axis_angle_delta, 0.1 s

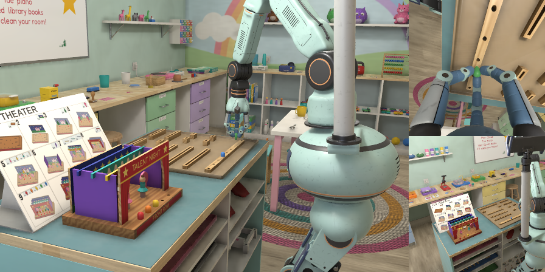R 346 -211 68, 2 -1 -100, 97 -25 2, 11, tips 0 -14 147, 13 8 147, -10 6 147. Base. Camera -120 1361 476, 35 -90 -25, -93 -36 2

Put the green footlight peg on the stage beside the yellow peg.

position: -0.2 5.5 0.4; rotation: 0.31 -0.95 0.00 1.1; gripper: 0.0; thumb: 0.0 0.6 -0.3; index: -0.7 -0.5 -0.4; middle: 0.6 -0.4 -0.3
